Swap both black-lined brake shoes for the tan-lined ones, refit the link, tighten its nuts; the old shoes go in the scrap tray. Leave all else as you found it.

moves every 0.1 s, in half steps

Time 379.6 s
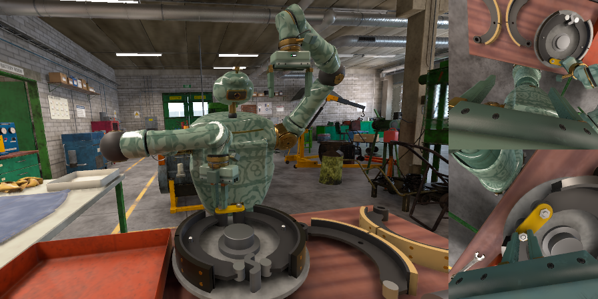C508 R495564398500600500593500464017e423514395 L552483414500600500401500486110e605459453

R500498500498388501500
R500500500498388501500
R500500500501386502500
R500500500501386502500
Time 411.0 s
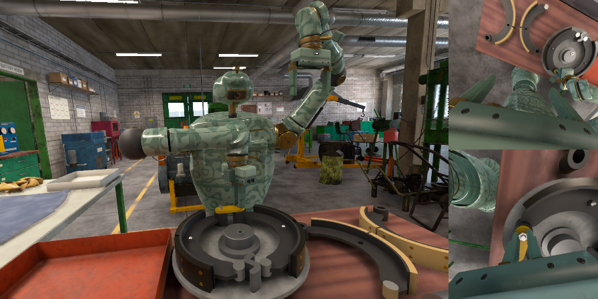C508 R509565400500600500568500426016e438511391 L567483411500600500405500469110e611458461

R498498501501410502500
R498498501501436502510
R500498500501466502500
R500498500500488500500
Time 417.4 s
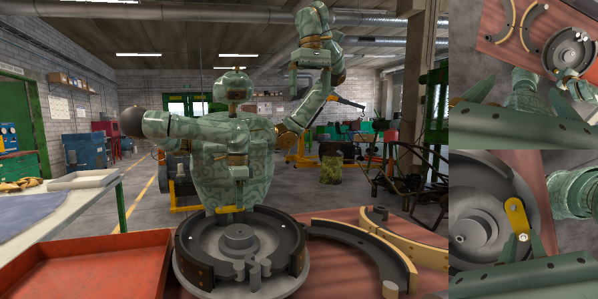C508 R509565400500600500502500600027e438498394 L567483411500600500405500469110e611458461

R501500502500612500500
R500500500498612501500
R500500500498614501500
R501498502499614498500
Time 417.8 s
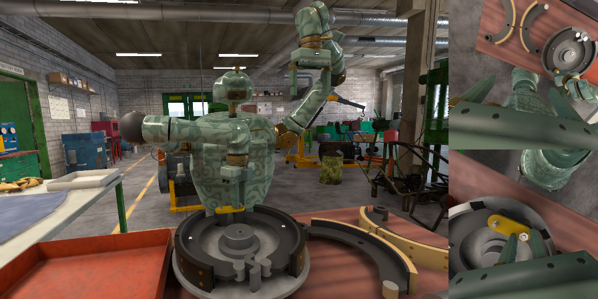C508 R509565400500600500576500565027e438502393 L567483411500600500405500469110e611458461

R501498502499614498500e497512497
R501500502498612501500
R501500502498612501500
R501500502500614500500
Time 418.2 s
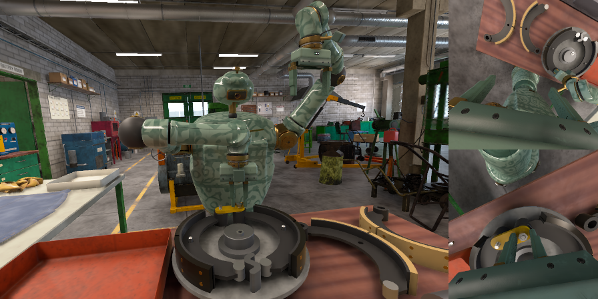C508 R509565400500600500599500487027e438505392 L567483411500600500405500469110e610458461

R498500501500614500500
R498498501500614500500
R500498500498612501500
R501500502498608501500
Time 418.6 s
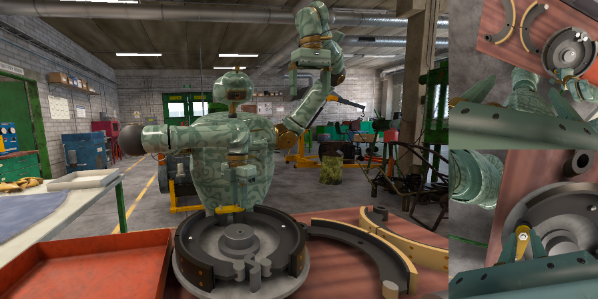C508 R509565400500600500557500418027e438510392 L567483411500600500405500469110e610458461

R501500502500590500500
R501500502500564500473
R500498500500534500500
R501498502500504500500
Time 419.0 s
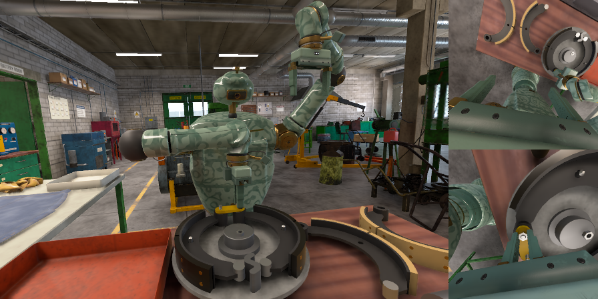C508 R509565400499600500521500402017e438513391 L567483411500600500405500469110e610458461

R501498502500456500500
R501498502500412500500
R501498502500390500500
R501498502500388500500
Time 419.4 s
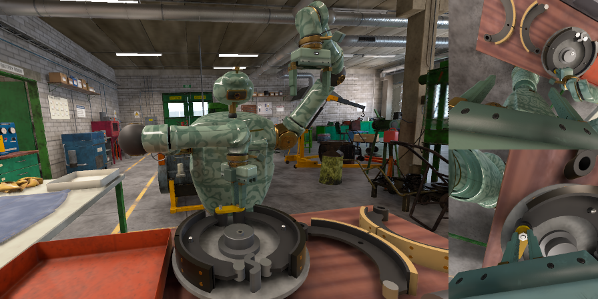C508 R509565400500600500575500434017e438510392 L567483411500600500405500469110e610458461

R499498502500388500500
R499498502502386499500
R499498502502386501500
R499498502501386502500
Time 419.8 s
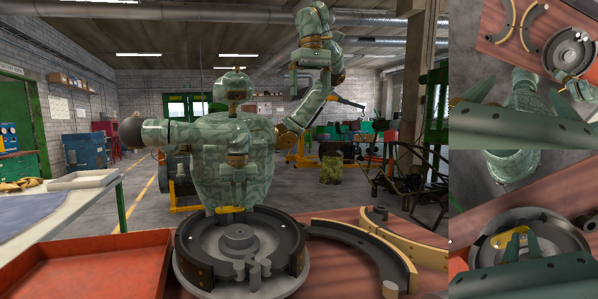C508 R509565400500600500599500511017e438505392 L567483411500600500405500469110e610458461

R499498502500386500500
R498498501501388502500
R498498501501388502500
R498498501501386502500
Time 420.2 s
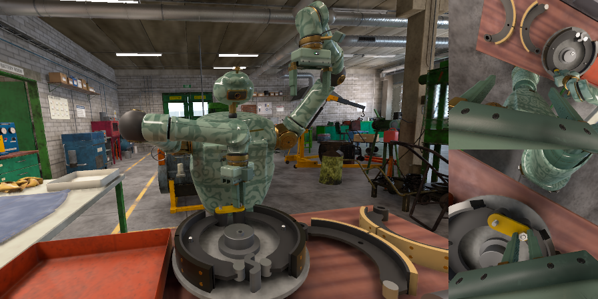C508 R509565400500600500558500581017e438500393 L567483411500600500405500469110e610458461

R498498501501386502500
R498498501501386502500
R498498501500386500500
R498498501501388502500
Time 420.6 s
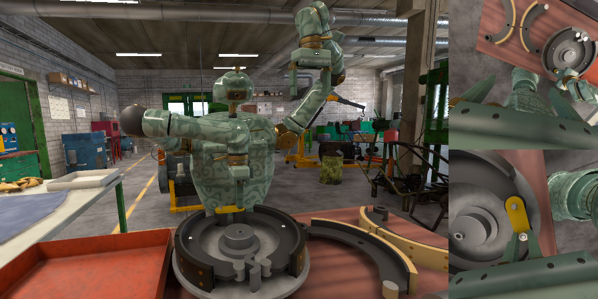C508 R509565400500600500478501598017e438497394 L567483411500600500405500469110e610458461

R498498501501388502500
R498498501502386501500
R498498501502386501500
R498498501501388502500
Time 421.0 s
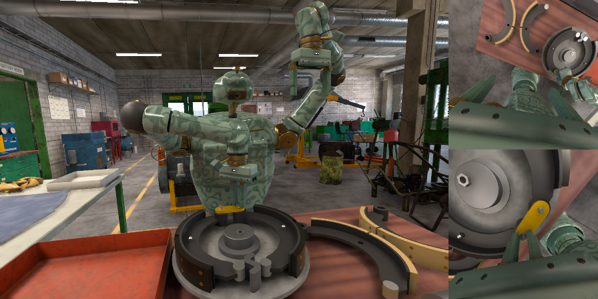C508 R509564400500600500413500549017e439494395 L567483411500600500405500469110e610458461

R498498501501388502500
R498498501501386502500
R498498501501386502500
R498498501501390502500
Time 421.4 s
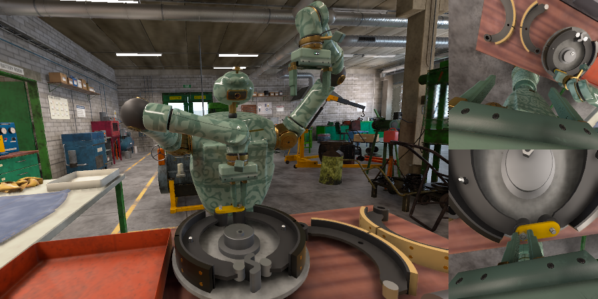C508 R509564400501600500405501468017e439492396 L567483411500600500405500469110e610458461

R498500501501410502500
R498500501501436502510
R498500501501466502509
hold
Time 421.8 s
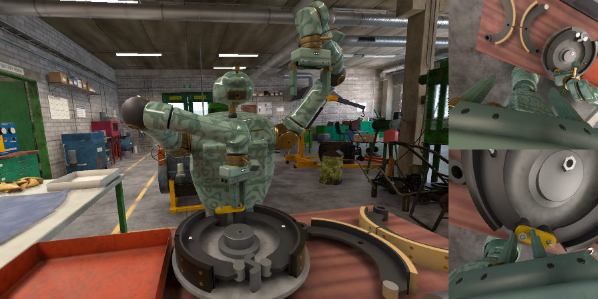C508 R509565400500600500425500434026e440491396 L567483411500600500405500469110e610458461

R500498500498498501500
hold
R501498502500500500500
hold
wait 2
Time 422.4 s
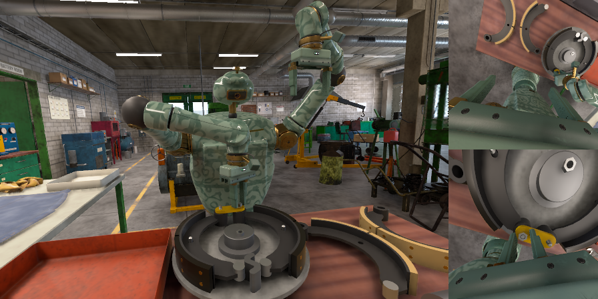C508 R509564400500600500425500434026e440491396 L567483411500600500405500469110e610458461

R500500500500546500500
R500500500500592500500
R500498500498612501500
R499498502498614501500
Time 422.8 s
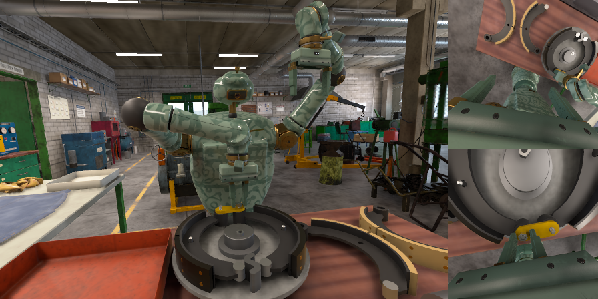C508 R509564400499600500400499492026e440492396 L567483411500600500405500469110e610458461

R499500502499614498500
R501500502499614498500
R500500500500614500500
R500498500498612501500
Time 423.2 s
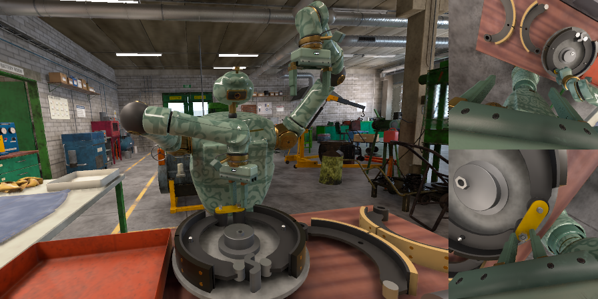C508 R509565400500600500427500569026e439495395 L567483411500600500405500469110e610458461

R500498500498612501500
R499498502499614498500
R499500502499614498500
R501500502498614501500
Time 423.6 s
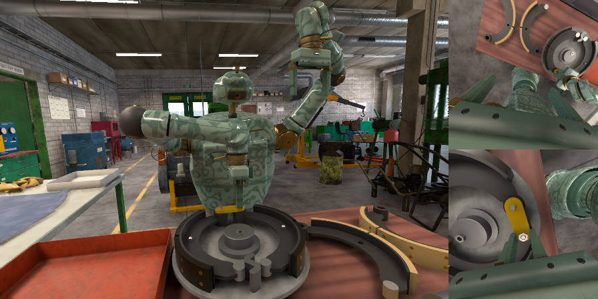C508 R509564400500600500502500600026e438498394 L567483411500600500405500469110e610458461

R501500502498612501500
R501500502500612500500
R500498500500614500500
R500498500498614501500
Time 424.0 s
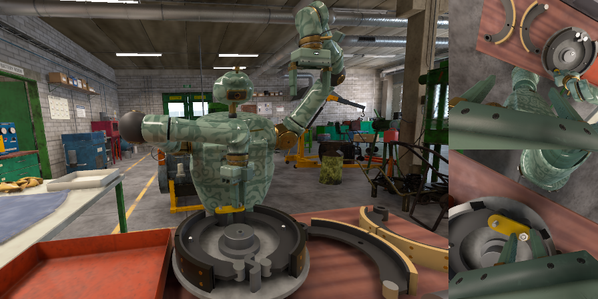C508 R509564400500600500576500565026e438501393 L567483411500600500405500469110e610458461

R500500500498614501500e499510498
R501500502499614498500
R501498502499614498500
R498500501498612501500
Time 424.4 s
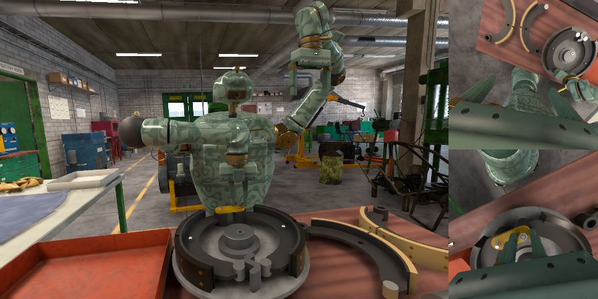C508 R509564400500600500599500487026e438504393 L567483411500600500405500469110e611458461

R500500500498612501500
R501498502500614500500
R501498502500614500500
R498500501500608500500
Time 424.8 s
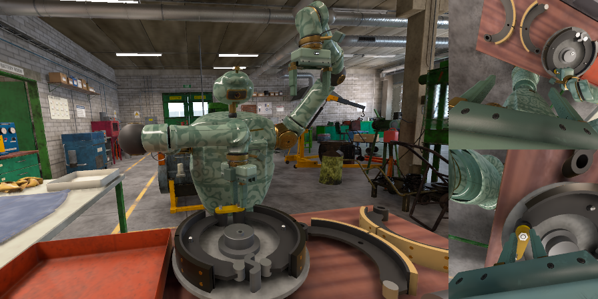C508 R509564400500600500557500418026e438509392 L567483411500600500405500469110e611458461

R501500502500588500500
R501500502500564500474
R500498500498536501500
R498500501500506500500
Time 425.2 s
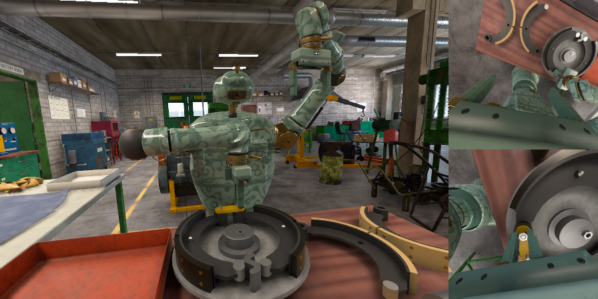C508 R509564400500600500521500402018e438513391 L567483411500600500405500469110e611458461

R498500501500456500500
R498500501500410500500
R498500501500390500500
R498500501500386500500
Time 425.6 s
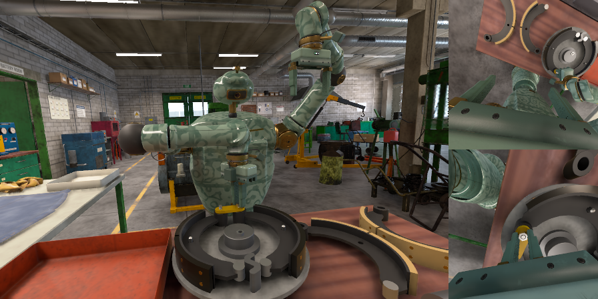C508 R509564400500600500575500433018e438509392 L567483411500600500405500469110e611458461

R498500501500386500500
R498500501501386502500
R498500501501386502500
R498500501501386502500
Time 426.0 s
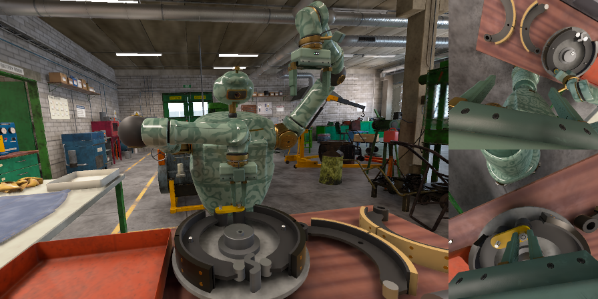C508 R509564400500600500599500511018e438504393 L567483411500600500405500469110e611458461

R498500501501386502500
R498500501501386502500
R498500501501388502500
R498500501501388502500
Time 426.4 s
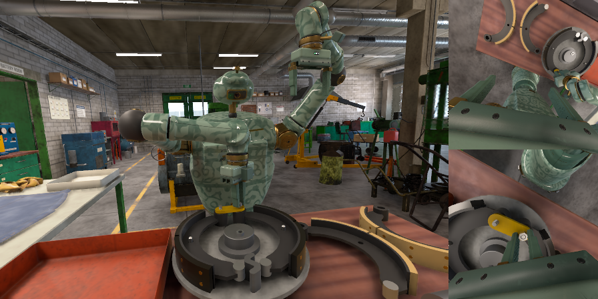C508 R509564400500600500558500581018e438500394 L567483411500600500405500469110e611458461

R500500500501386502500
R500500500501386502500
R500500500500386500500
R498500501500386500500
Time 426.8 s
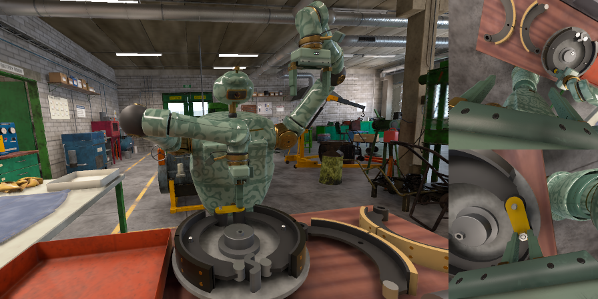C508 R509564400500600500478500598018e438496394 L567483411500600500405500469110e611458461

R498500501501386502500
R498500501501388502500
R498500501500388500500
R498500501501386502500
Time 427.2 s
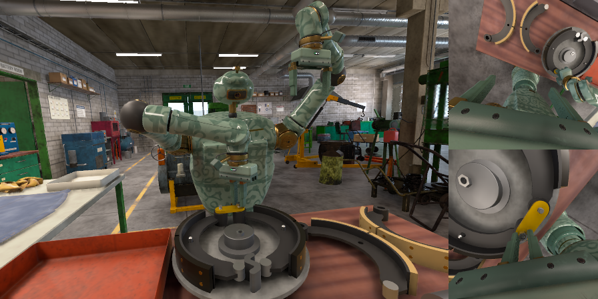C508 R509564400500600500413500549018e439494395 L567483411500600500405500469110e611458461

R498500501501386502500
R498500501501388502500
R498500501501388502500
R498500501501390502500
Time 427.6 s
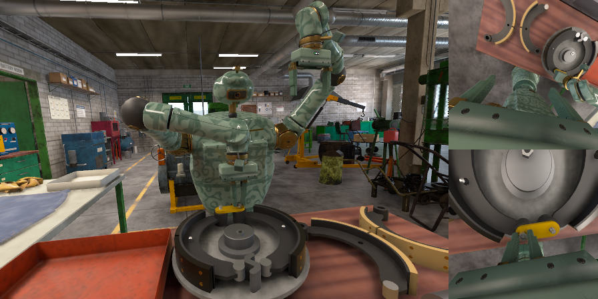C508 R509564400501600500405500469018e439491396 L567483411500600500405500469110e611458461

R498500501501410502500
R498500501501436502510
R498500501501464502508
hold
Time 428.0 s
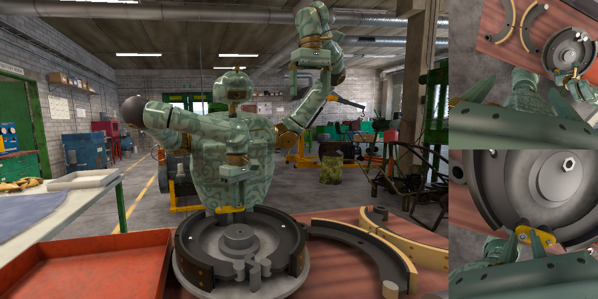C508 R509564400500600500425500433026e439490396 L567483411500600500405500469110e611458461

hold
R501498502
hold
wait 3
R500500500500546500500
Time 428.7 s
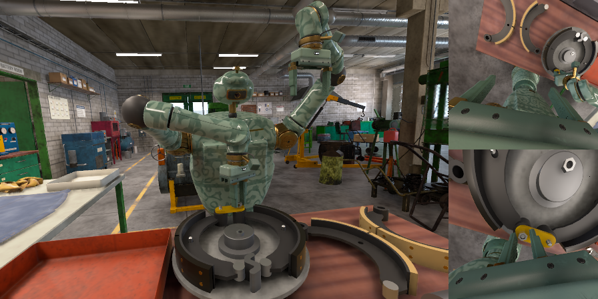C508 R509564400500600500425500434026e440490396 L567483411500600500405500469110e611458461

R500500500500592500500
R500498500498612501500
R499498502498614501500
R499500502500614500500
